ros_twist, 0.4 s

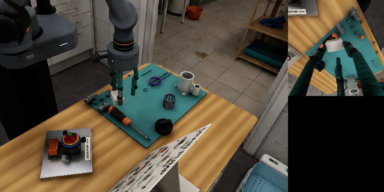R 416 162 97, 0 1 -100, -100 -8 -1, 65. Base. Camera 883 -309 672, -47 60 -65, 74 67 8

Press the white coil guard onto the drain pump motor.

twist: {linear: {x: -0.016, y: -0.162, z: 0.059}, angular: {x: -0.01, y: 0.01, z: -1.74}}
gripper: {position: 0.057}
cmd_vel: {linear: {x: 0.000, y: 0.000}, angular: {z: 0.000}}
